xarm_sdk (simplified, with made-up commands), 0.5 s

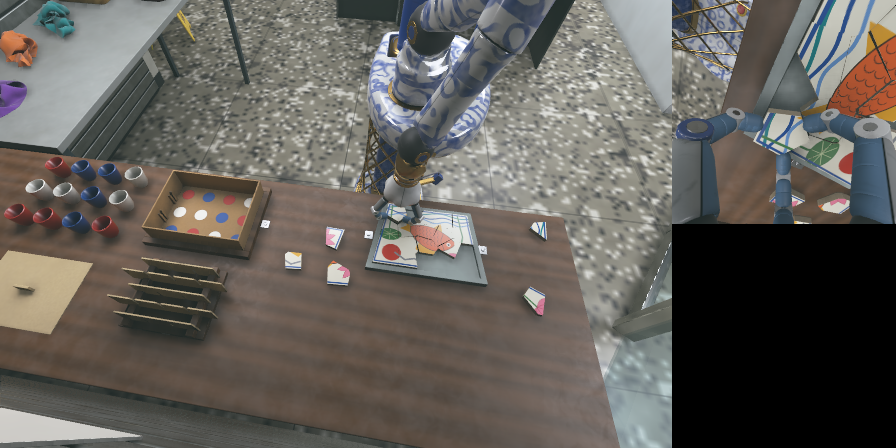R 373 -18 29, -1 -2 -100, 100 -5 -1, 47, tips 0 -33 135, 27 15 135, -27 15 135. Base. Camera 873 -97 753, -52 -8 -85, -15 99 0
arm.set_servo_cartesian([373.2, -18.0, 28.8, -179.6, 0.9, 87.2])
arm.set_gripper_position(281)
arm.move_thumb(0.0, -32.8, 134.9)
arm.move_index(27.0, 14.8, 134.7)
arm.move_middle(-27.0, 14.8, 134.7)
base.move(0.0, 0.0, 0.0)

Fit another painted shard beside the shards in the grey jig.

arm.set_servo_cartesian([373.3, -17.9, 29.3, -179.6, 0.9, 87.2])
arm.set_gripper_position(321)
arm.move_thumb(0.0, -35.6, 138.5)
arm.move_index(29.7, 16.4, 139.3)
arm.move_middle(-29.8, 16.5, 139.3)
base.move(0.2, 0.0, 0.0)
